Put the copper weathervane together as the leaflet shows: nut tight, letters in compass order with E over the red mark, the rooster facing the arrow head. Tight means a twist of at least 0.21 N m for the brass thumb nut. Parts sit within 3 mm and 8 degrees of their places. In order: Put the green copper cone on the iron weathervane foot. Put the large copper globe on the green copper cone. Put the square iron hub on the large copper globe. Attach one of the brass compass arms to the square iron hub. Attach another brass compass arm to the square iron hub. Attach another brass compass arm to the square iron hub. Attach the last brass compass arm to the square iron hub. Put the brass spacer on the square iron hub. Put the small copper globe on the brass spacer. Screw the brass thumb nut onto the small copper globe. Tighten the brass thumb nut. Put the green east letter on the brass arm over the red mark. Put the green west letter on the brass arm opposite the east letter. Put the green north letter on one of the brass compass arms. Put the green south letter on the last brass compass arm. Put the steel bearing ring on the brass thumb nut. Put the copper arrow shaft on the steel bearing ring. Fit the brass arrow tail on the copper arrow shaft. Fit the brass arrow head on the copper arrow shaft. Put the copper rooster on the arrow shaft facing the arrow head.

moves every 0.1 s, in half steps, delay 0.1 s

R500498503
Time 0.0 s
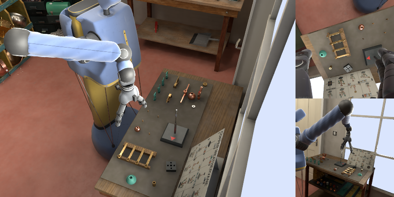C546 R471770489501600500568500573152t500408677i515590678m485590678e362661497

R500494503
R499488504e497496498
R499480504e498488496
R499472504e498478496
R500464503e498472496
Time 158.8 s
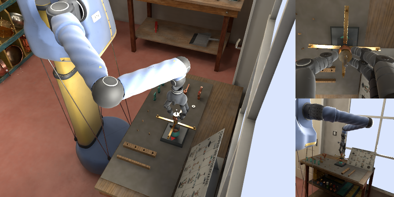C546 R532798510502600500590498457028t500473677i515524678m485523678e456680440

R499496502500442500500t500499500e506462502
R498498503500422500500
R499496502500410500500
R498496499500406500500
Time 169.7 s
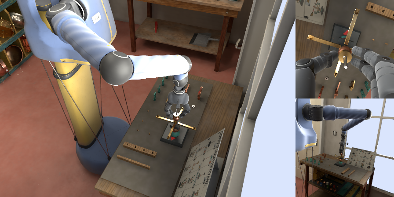C546 R533798510498600499400498508031t500472677i515526678m485526678e467657447

R498496503501402498500e509476511
R497500505500402500500
R498496503500400500500
R498496503500402500500e507480507
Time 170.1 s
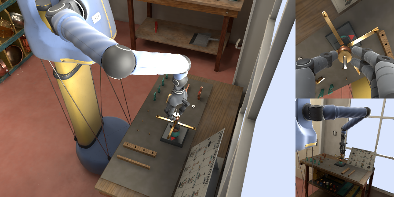C546 R533798510499600498421498439031t500472677i515526678m485526678e469652450

R496496502501402498500
R498496503501400498500e504478508
R496498502500400500500
R498496503500402500500e510474514
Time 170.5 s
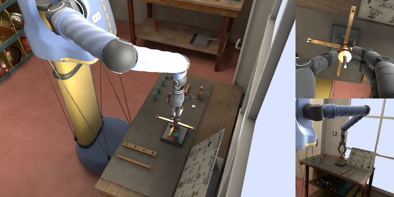C546 R533798510500600498483498402031t500472677i515526678m485526678e470647452

R498496503500406500500e500490503
R498498503500418500500e484528481
R497498500502440501500t500505500i500495500m500494500e475550470
R497498500502470501500
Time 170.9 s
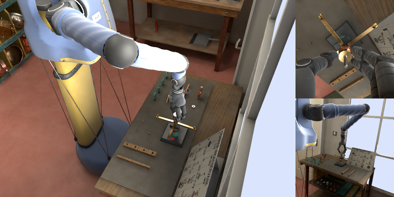C546 R533798511502600498549498413031t500472677i515526678m485526678e470645452

Rt500505500i500495500
Rt500500499i500495500m500494500
Ri500499500m500494500
Rt500504499i500497499m500498499
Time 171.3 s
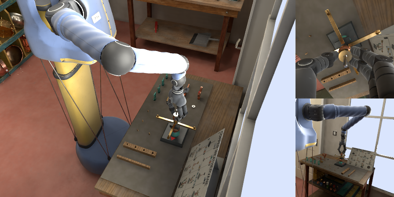C546 R532798511501600499560499420024t500475677i515522679m485521678e469649450

Rt500514496i500491496m500492496
Rt500522492i500484494m500486494
R498498503498510499500m500485494e491524489
R499496502498532499500t500517493i500487495m500488495e480552476
